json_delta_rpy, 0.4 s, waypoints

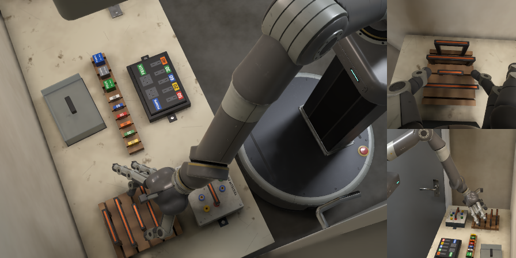R 736 140 86, 65 -1 -76, -1 -100 0, 94, tips 0 -60 176, 30 124 157, 0 57 178, -30 122 159. Camera 691 348 1256, -13 -29 -95, -91 41 0

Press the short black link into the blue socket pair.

{"arm": {"position": {"x": 5.7, "y": -0.3, "z": -20.5}, "rotation": {"roll": -0.1, "pitch": 1.0, "yaw": 0.0}, "grip": 0.53, "thumb": {"thumb_x": 0.0, "thumb_y": 6.2, "thumb_z": 0.0}, "index": {"index_x": 0.0, "index_y": 0.1, "index_z": -0.1}, "middle": {"middle_x": 0.0, "middle_y": -8.6, "middle_z": 0.0}, "ring": {"ring_x": 0.0, "ring_y": 3.2, "ring_z": -2.3}}}
